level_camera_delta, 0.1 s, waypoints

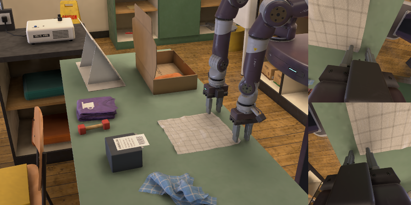R 253 794 1438, -3 100 -1, -95 -4 -32, 38. L 328 795 1216, -3 100 -1, 96 3 26, 38. Base. Camera 815, 0 47 89, 100 1 0

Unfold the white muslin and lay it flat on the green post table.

R500505500500500500500 L500506500500500500500
